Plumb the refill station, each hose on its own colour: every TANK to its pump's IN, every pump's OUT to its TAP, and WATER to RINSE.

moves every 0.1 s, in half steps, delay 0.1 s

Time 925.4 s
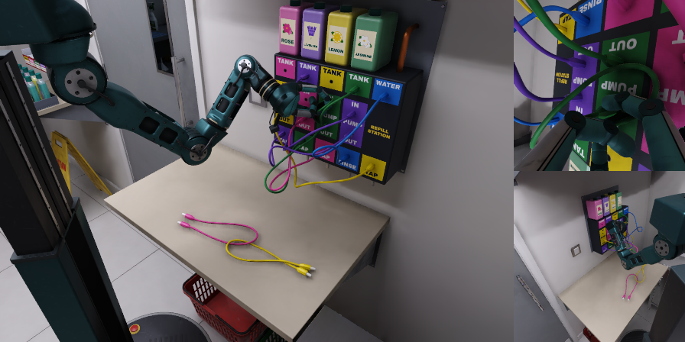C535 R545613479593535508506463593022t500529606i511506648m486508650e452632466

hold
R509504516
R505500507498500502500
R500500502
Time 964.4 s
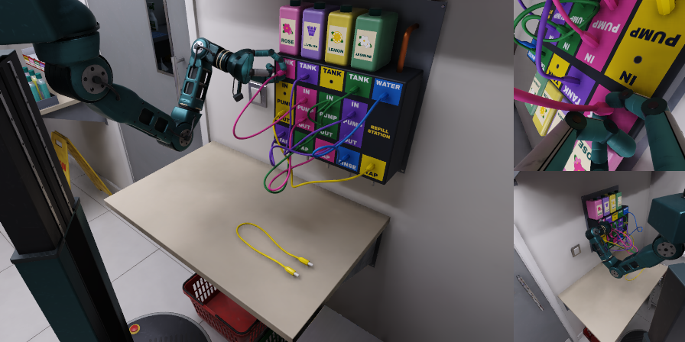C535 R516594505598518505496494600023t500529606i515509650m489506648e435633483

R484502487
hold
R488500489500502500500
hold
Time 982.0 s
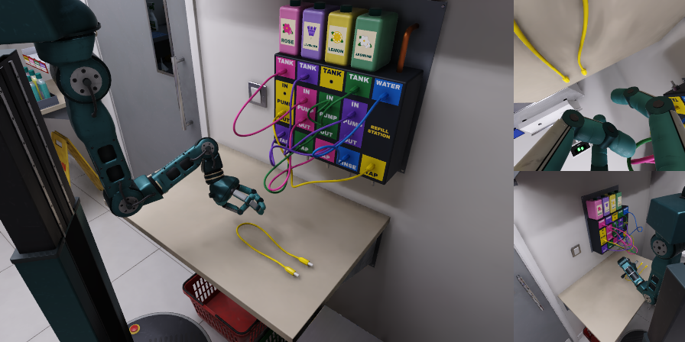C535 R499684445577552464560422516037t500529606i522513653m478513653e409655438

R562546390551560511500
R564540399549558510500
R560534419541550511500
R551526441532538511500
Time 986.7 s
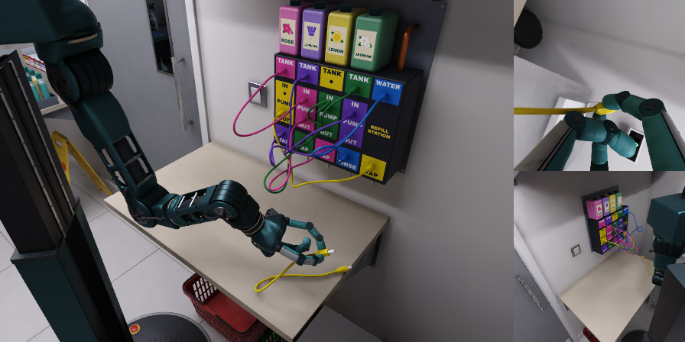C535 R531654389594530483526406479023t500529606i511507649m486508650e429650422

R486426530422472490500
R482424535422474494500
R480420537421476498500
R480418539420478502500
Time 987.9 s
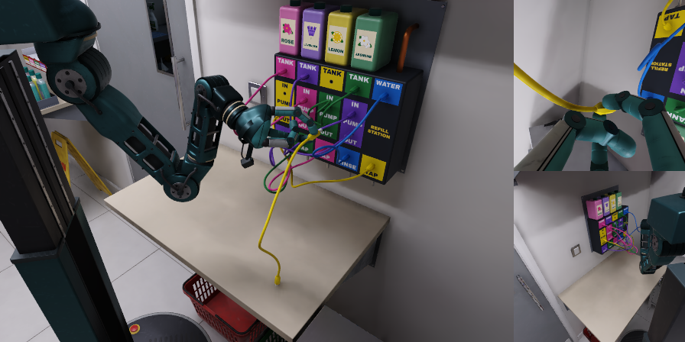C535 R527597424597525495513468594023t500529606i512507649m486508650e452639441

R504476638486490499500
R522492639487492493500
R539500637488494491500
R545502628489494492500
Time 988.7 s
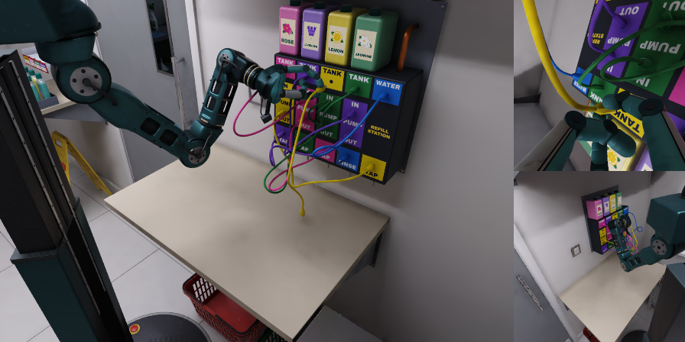C535 R538594472598519500504481598023t500529606i512507649m486508650e450634467

R509498514
R503498505
hold
hold
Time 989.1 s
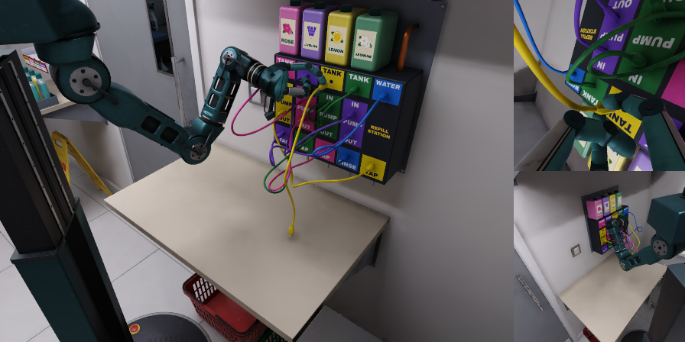C535 R539594473598518501503481598023t500529606i512507649m486508650e450633468

hold
hold
hold
hold
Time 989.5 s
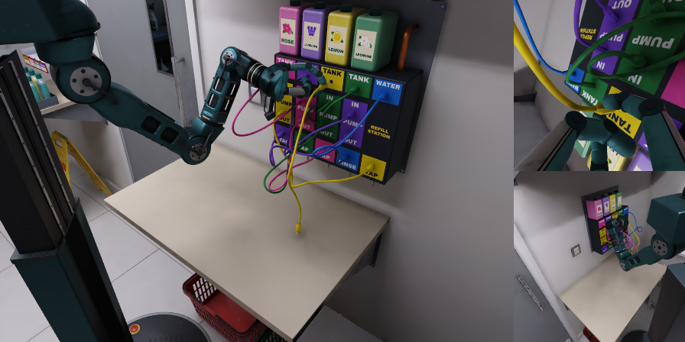C535 R539594473598518501503481598023t500529606i512507649m486508650e450633468

hold
hold
hold
hold
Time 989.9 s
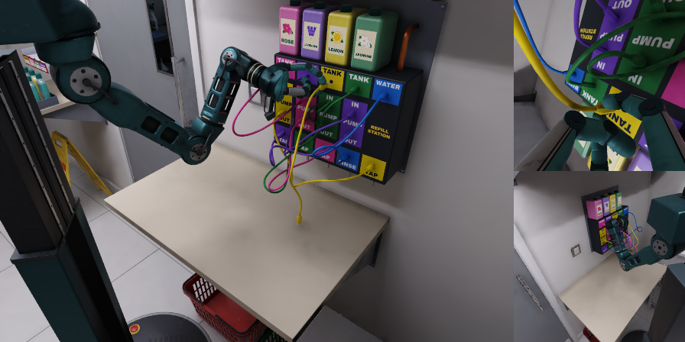C535 R539594473598518501503481598023t500529606i512507649m486508650e450633468

hold
hold
hold
hold
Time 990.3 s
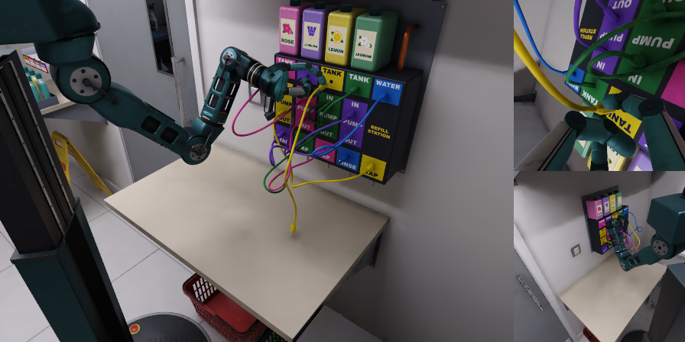C535 R539594473598518501503481598023t500529606i512507649m486508650e450633468

hold
hold
hold
hold
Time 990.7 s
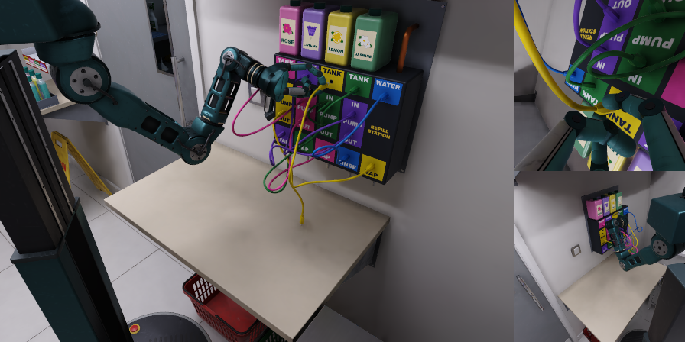C535 R539594473598518501503481598023t500529606i512507649m486508650e450633468

hold
hold
hold
hold
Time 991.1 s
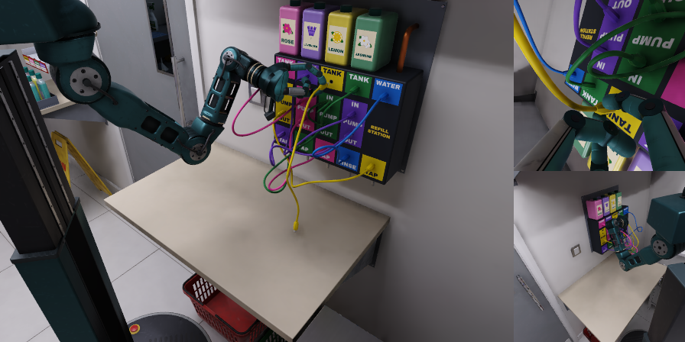C535 R539594473598518501503481598023t500529606i512507649m486508650e450633468

hold
hold
hold
hold
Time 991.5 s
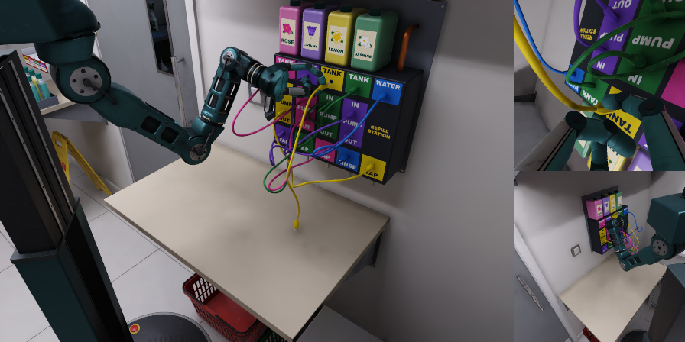C535 R539594473598518501503481598023t500529606i512507649m486508650e450633468

hold
hold
hold
hold
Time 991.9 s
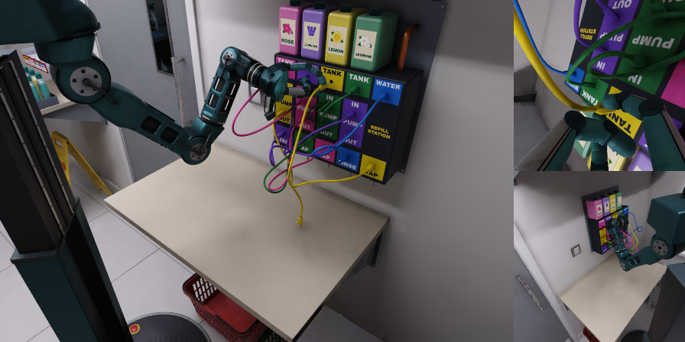C535 R539594473598518501503481598023t500529606i512507649m486508650e450633468

hold
hold
hold
hold
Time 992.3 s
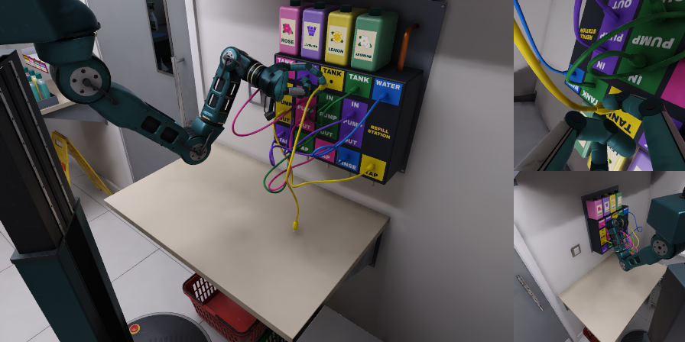C535 R539594473598518501503481598023t500529606i512507649m486508650e450633468

hold
hold
hold
hold
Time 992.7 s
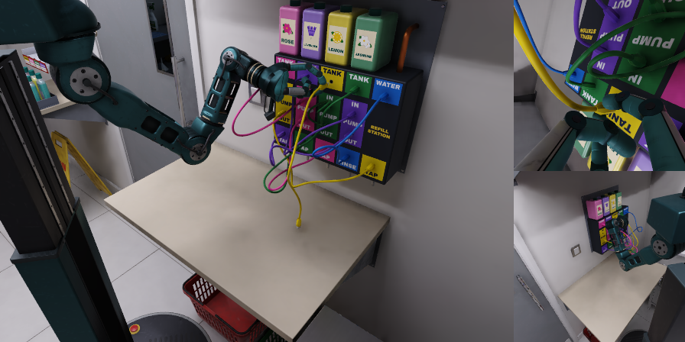C535 R539594473598518501503481598023t500529606i512507649m486508650e450633468

hold
hold
hold
hold
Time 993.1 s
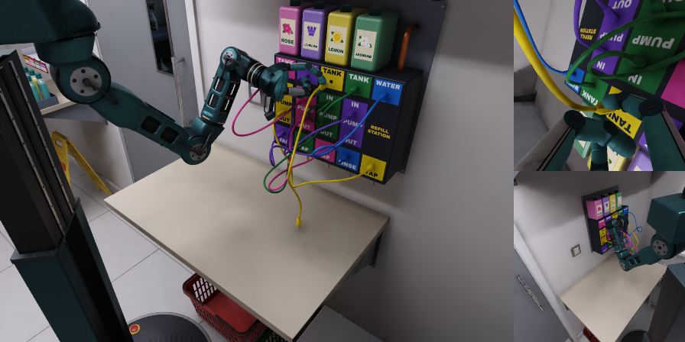C535 R539594473598518501503481598023t500529606i512507649m486508650e450633468

hold
hold
hold
hold
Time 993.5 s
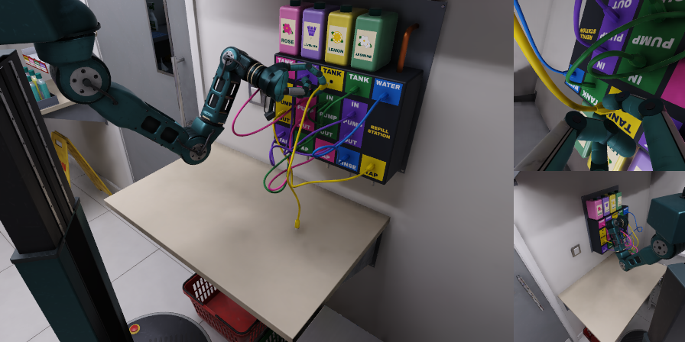C535 R539594473598518501503481598023t500529606i512507649m486508650e450633468

hold
hold
hold
hold
R508500510502504500500
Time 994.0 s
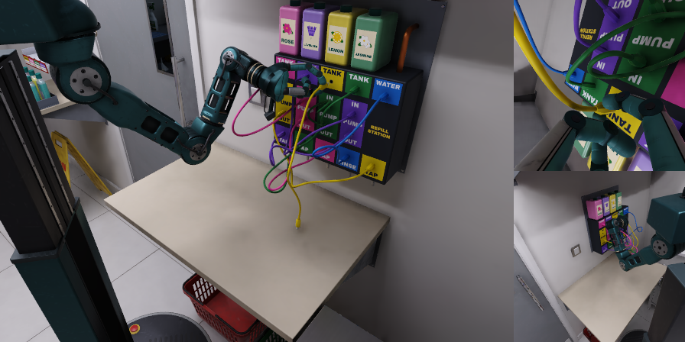C535 R539594473598518501503481598023t500529606i512507649m486508650e450633468

R512500519502506500500
R514500521
R512500519
R513498517
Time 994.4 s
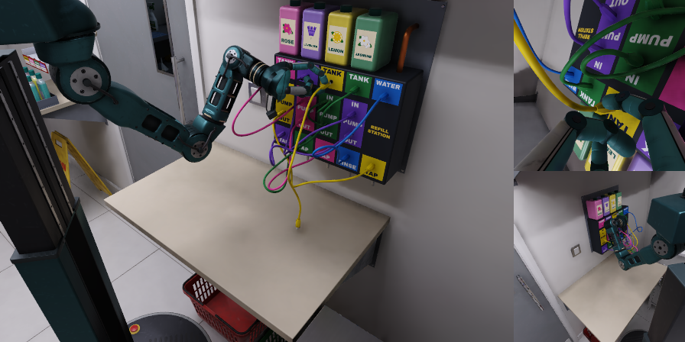C535 R541595476598518499505481598023t500529606i512507649m486508650e451631469

R511498515
R511498517
R510500519
R509500516
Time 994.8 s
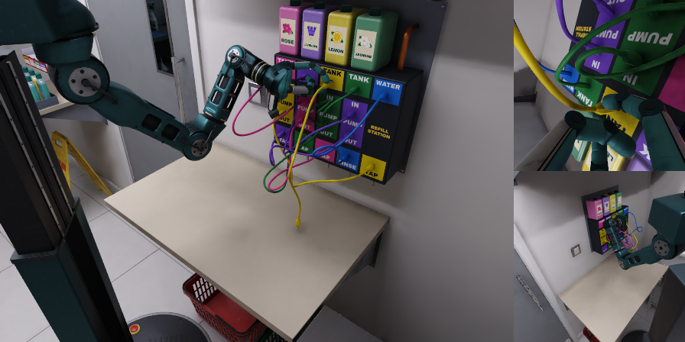C535 R542594477598518499505481598023t500529606i511507649m486508650e452631470

hold
hold
hold
hold
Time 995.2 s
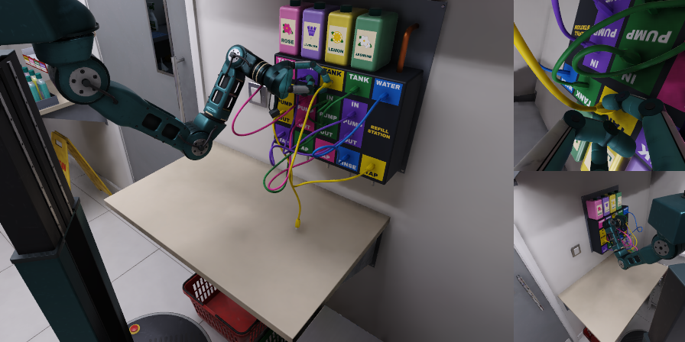C535 R542594477598518499505481598022t500529606i511507649m486508650e452631470

hold
hold
hold
R508500512
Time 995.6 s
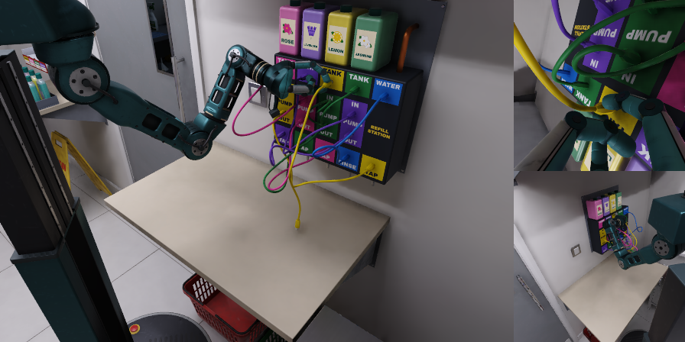C535 R542594477598518499505481598023t500529606i511507649m486508650e452631470

hold
hold
hold
R512502521500502502500
R517502528499504504500
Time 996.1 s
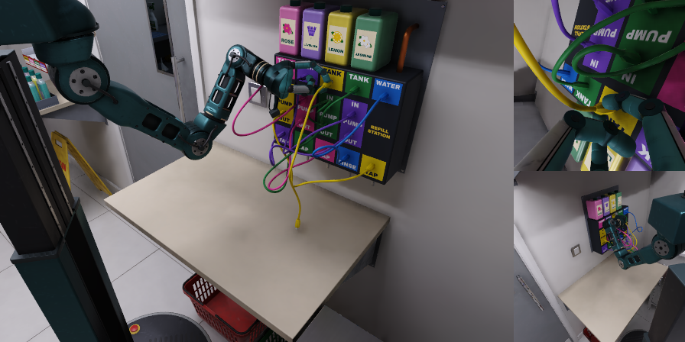C535 R542594477598518499505481598023t500529606i511507649m486508650e452630471

R518502530
R517502526499502504500
R515502526
R515502528
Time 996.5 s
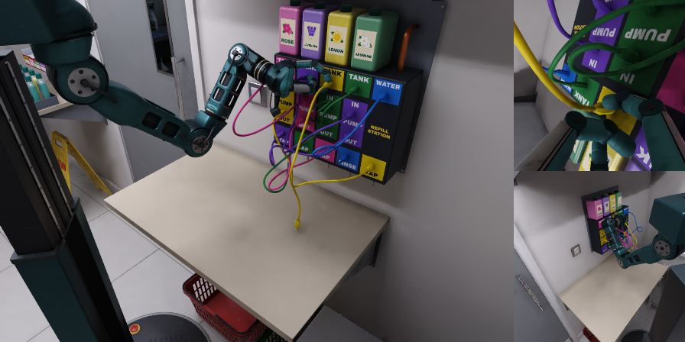C535 R543594478598519497507482598022t500529606i511506649m486508650e453629472

hold
hold
hold
hold
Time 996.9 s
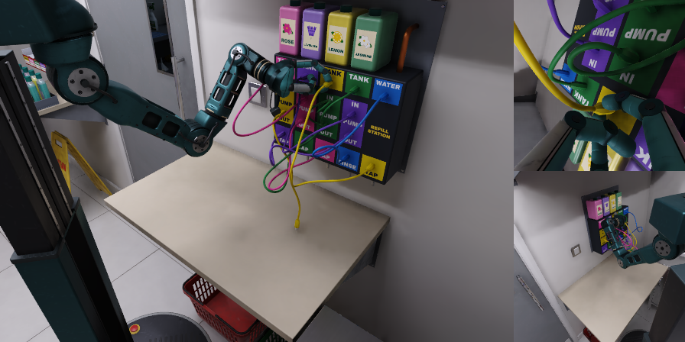C535 R543594478598519497507482598022t500529606i511506649m486508650e453629472

R518504532501500504500
R521504537
R521504537499500504500
R521502537
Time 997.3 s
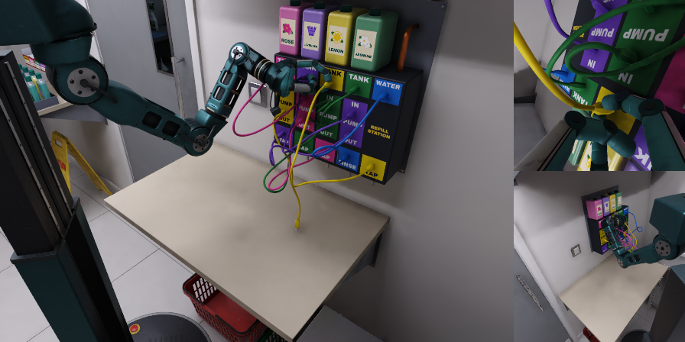C535 R544595479598520497507482598022t500529606i511506648m486508650e453628473

hold
hold
hold
hold
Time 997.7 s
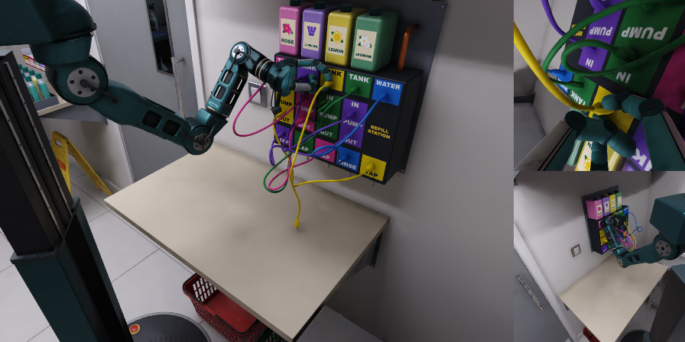C535 R544594480598520497507483598022t500529606i511506648m486508650e453628473

hold
hold
R517502528
R517502526
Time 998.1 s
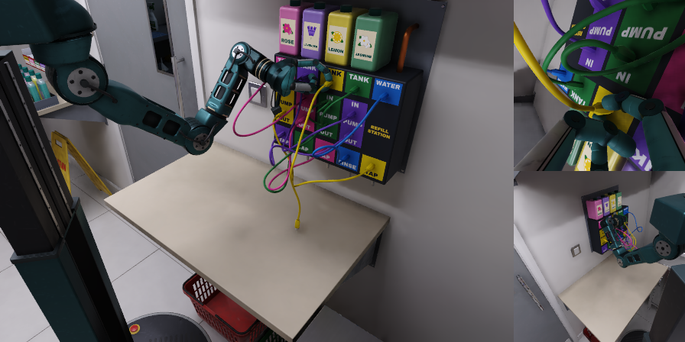C535 R544594480598520497507483598022t500529606i511506648m486508650e453628473

R513502517502498500500
R507502508505498497500
R502500500
R498498498
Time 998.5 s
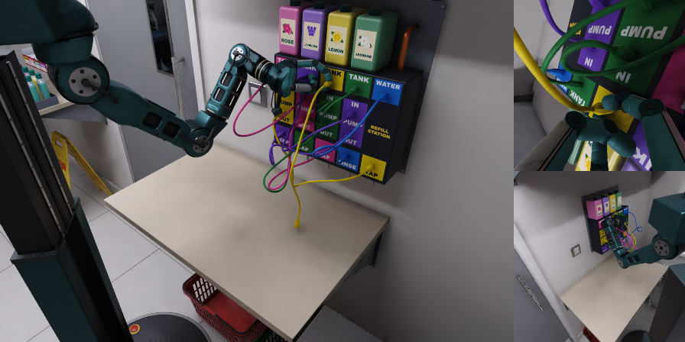C535 R544594480598517499504481598022t500529606i511506649m486508650e452630471

R496498497
R498498498
hold
hold
R497498495
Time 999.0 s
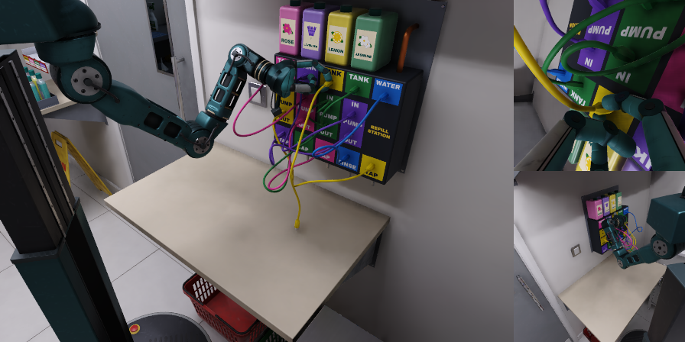C535 R544594480598518499504481598023t500529606i511506649m485508650e452630471

R495496493502504500500
hold
hold
Ri496498496m500500498
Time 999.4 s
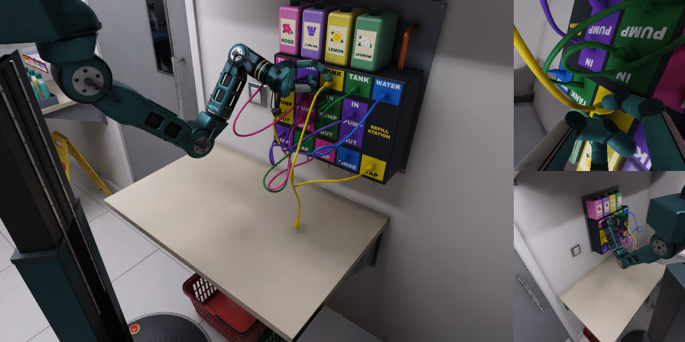C535 R544594479598518499504480598023t500529606i511506649m485508650e452630471

Ri511506498m488507498
Rm489506497
Ri511506497m487507498
Ri510506501m497502502
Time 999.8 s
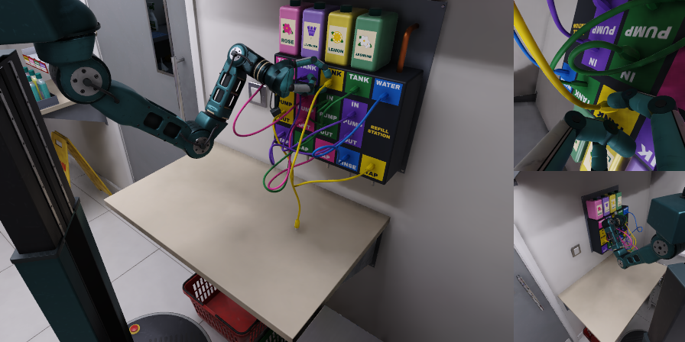C535 R543594478598518498505480598038t500529606i520512646m475515647e452630471

R501502506i504502504m502499504
Ri499500505m505497504
Ri497499504
Ri498499503
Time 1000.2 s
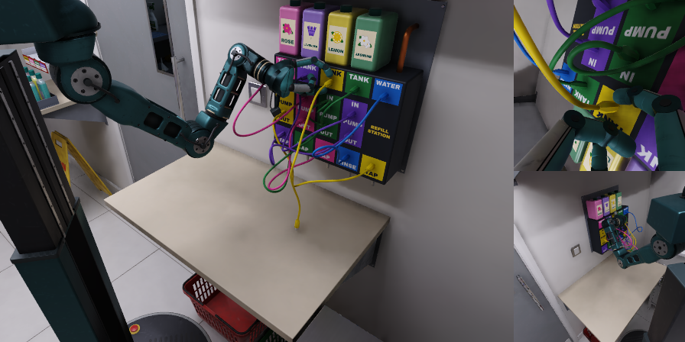C535 R543594478598518498506480598039t500529606i523513651m477514652e452630471

hold
hold
R484496499
R466492489m500500501
R443482459
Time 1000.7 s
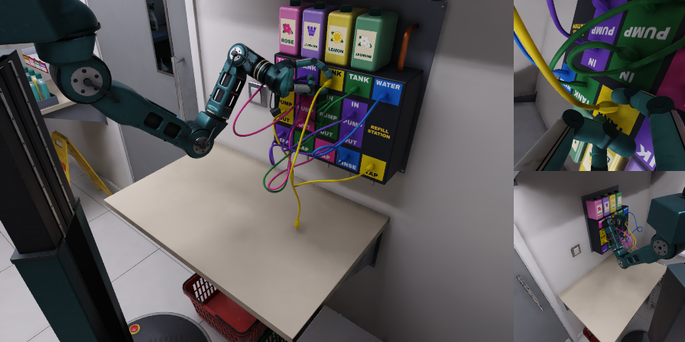C535 R542594478598518498505480598037t500529606i522513653m478513652e451631471

R429474430
R430482397499502504500
R440502379495502505500
R446538380487504512500
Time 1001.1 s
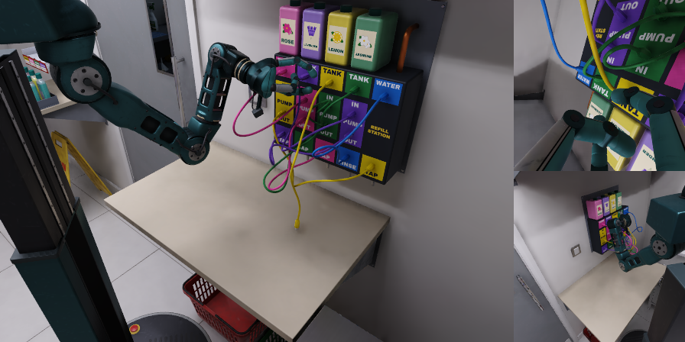C535 R528590463598519498506481598037t500529606i522513653m477513653e449636463

R444572396478506518500
R440594418470508526500
R432604435465510531500
R429608450462508533500
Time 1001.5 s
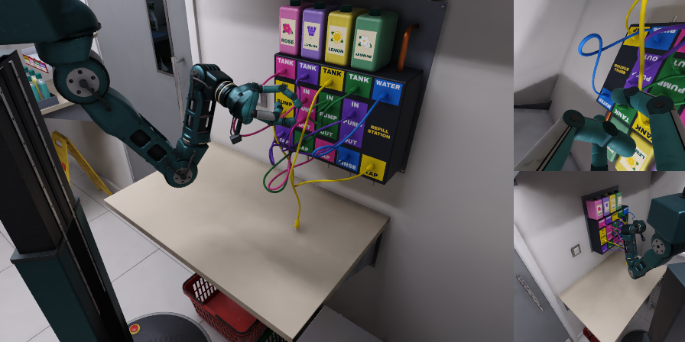C535 R516605442594532490511498599037t500529606i522513653m477513653e435647451

R425612460462506537500
R424614472463502539500
R422616484463500539500
R425618498461496539500
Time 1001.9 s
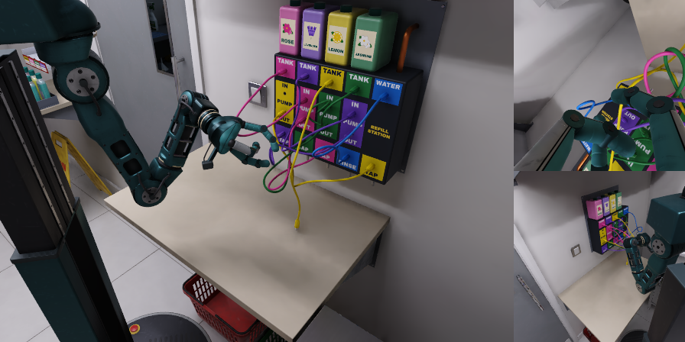C535 R500629434583550476510528595037t500529606i522513653m477513653e413654441

R430620512459492538500
R447624528458488536500
R471628543456484534500
R508624557457480528500
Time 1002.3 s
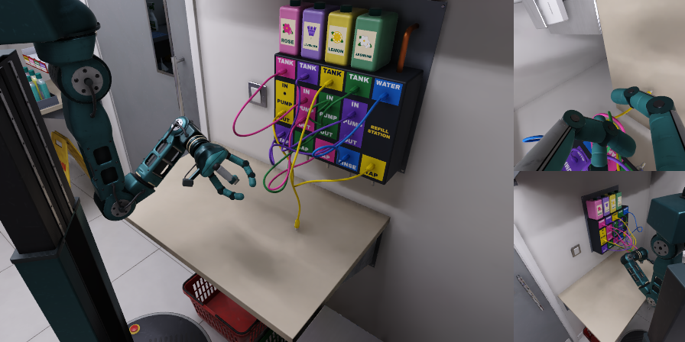C535 R487655437571561464494556583037t500529606i522513653m478513653e400655432

R539618567462478525500
R566606573466478524500
R580596574470478524500
R590584570476478526500
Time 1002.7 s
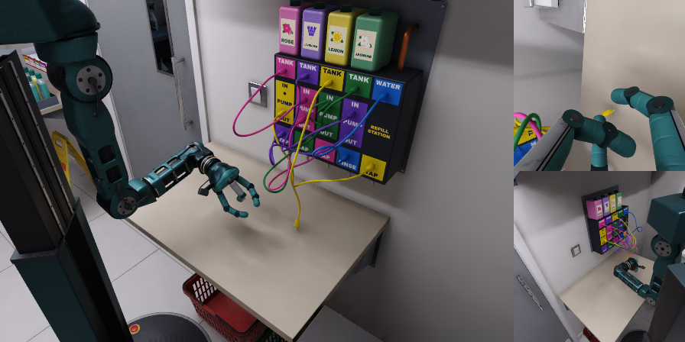C535 R496678450566562457472573562037t500529606i522513653m478513653e409654441

R591576564481478525500
R585562553483480523500
R571548540488482520500
R552532527493486515500
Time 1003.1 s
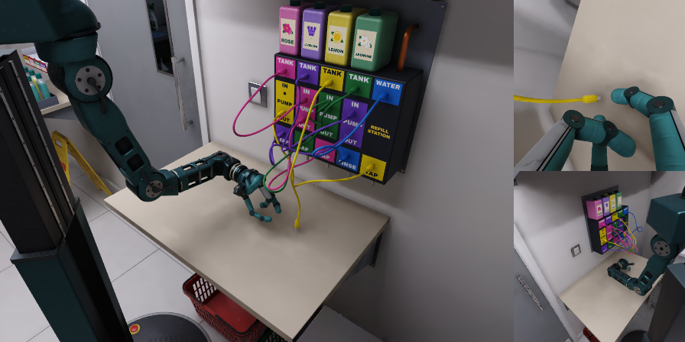C535 R513693463561565456452575545037t500529606i522513653m478513653e424650454

R530520514496490509500
R513508507497494505500
R504502501500498502500
hold
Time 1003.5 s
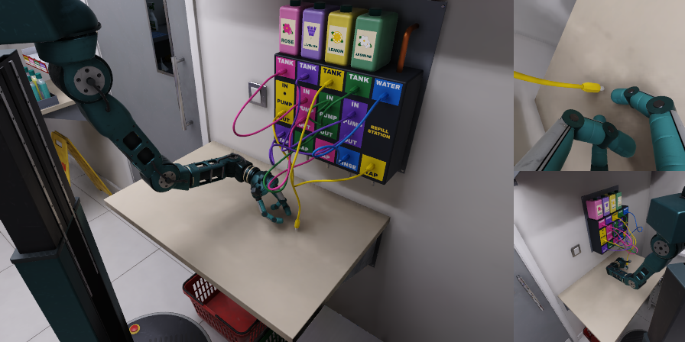C535 R519696466560568457445574539037t500529606i522513653m478513653e428648456

hold
R510502492498498500500
R519502486496496499500
R526502481
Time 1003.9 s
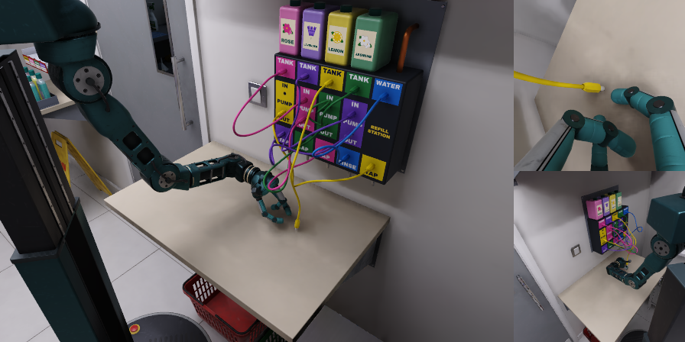C535 R520697465560567457445574538037t500529606i522513653m478513653e428648456

R529502480498496498500
R529502480
R526502483
R521500488
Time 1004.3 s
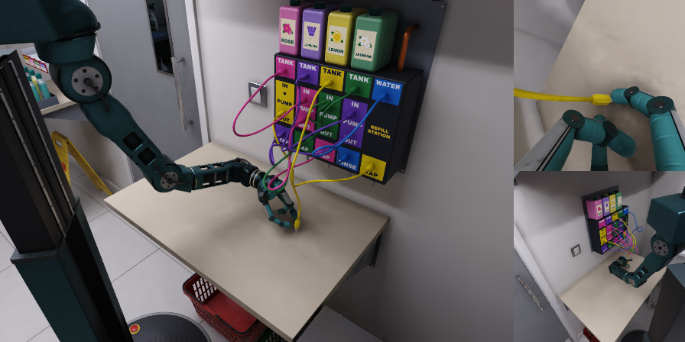C535 R526697461562566458445575536037t500529606i522513653m478513653e431648455

R512500490
R505500495
hold
hold
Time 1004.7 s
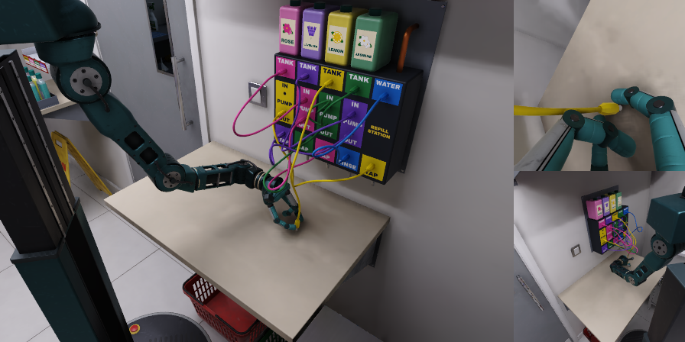C535 R528697459562566458445575536037t500529606i522513653m478513653e432647455

hold
Ri486492499m515492498
Ri478487489m522487489
Ri477487487m523487487
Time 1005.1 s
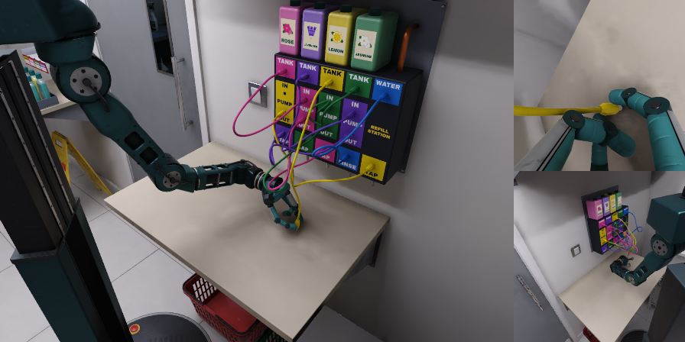C535 R528697459562566458445575536024t500529606i514508652m486508651e432647455

Ri477487484m522487484
Ri478487484m522487484
hold
hold
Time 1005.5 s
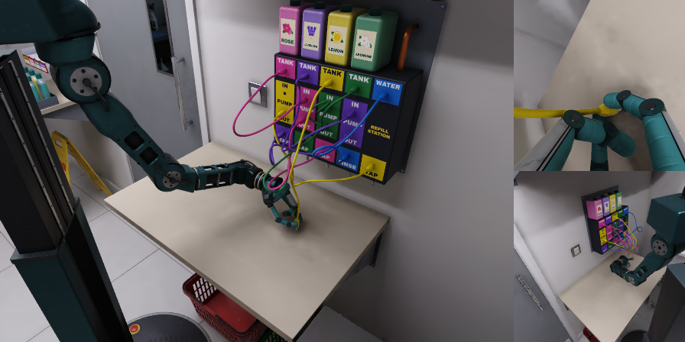C535 R528697459562566458445575536023t500529606i513508650m487507650e432647455

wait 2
R496490509503496496500
R491480525508490491500
R481472549516474481500
R473468572527460471500
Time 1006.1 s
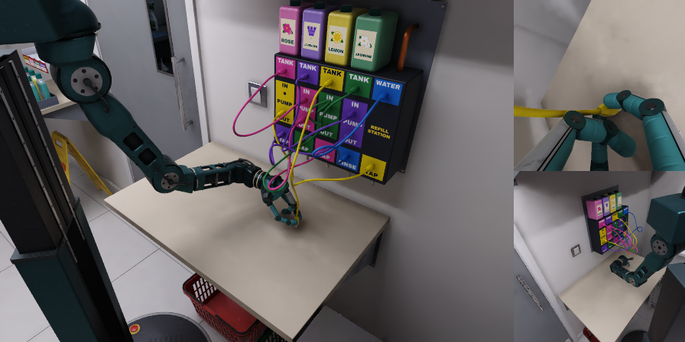C535 R527695463567565463446576536023t500529606i513508650m487507650e427650452

R454468591529452467500
R437466603527448471500
R422464606519450475500
R413462600515458479500
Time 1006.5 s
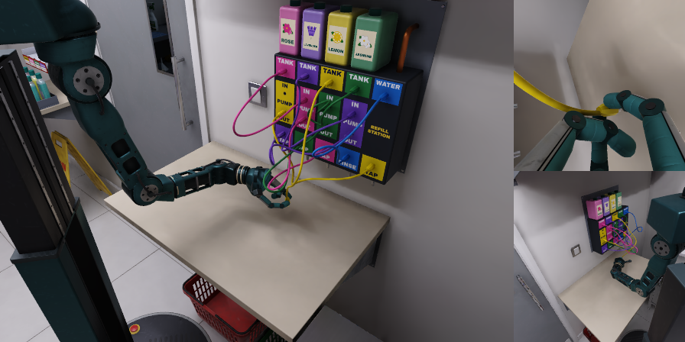C535 R517687483585553501450580533023t500529606i513508650m487507650e412654443

R407458591508466481500
R403454584504472480500
R398444575504478480500
R398436566506486481500
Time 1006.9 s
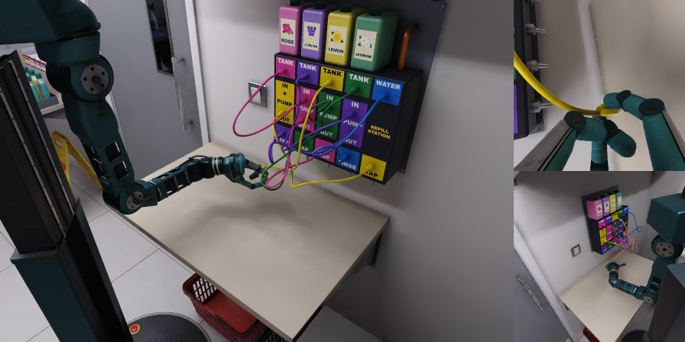C535 R500679500588542522453584527023t500529606i513508650m487507650e406655439

R401422553514496482500
R411410543525506487500
R444396525544518495500
R480388508559528502500
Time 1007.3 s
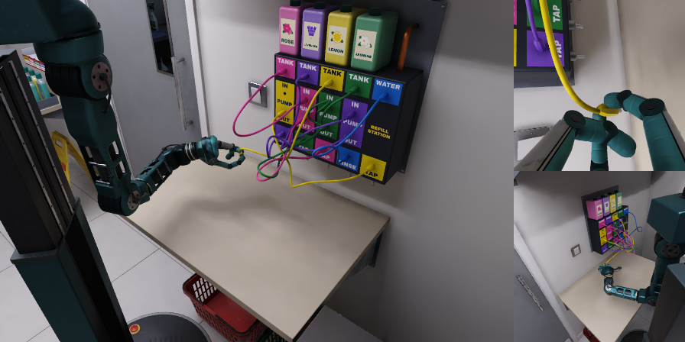C535 R478661512592527529463585538023t500529606i514508650m488507649e404655439

R520388492568532506500
R551394480573532505500
R574398467573532501500
R583400456570530496500
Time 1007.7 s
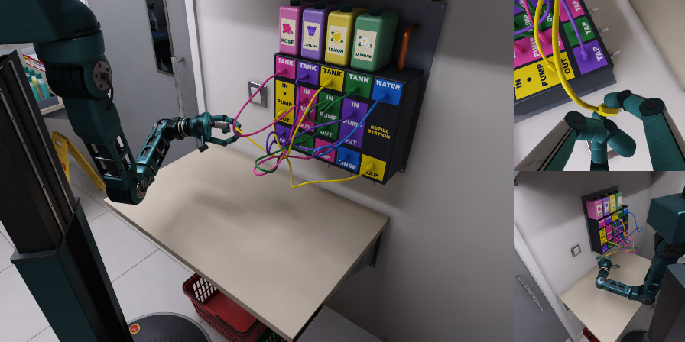C535 R484638510596518520473554580023t500529606i514508650m488507649e408653452

R586406451565528491500
R582412450557526490500
R574426458548522488500
R561442472535516489500
